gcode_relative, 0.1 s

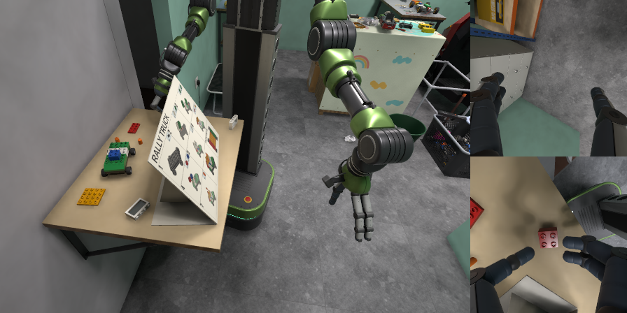R 290 -237 41, 5 -1 -100, -94 34 -5, 37, tips 0 -28 129, 12 27 130, -12 27 131. L 617 500 106, 31 16 -94, -83 -43 -34, 126, tips 0 75 145, 12 -74 147, -12 -74 147. Base. Camera 1073 328 662, -69 -22 -69, -34 94 4

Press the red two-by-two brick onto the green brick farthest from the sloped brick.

G4 P0
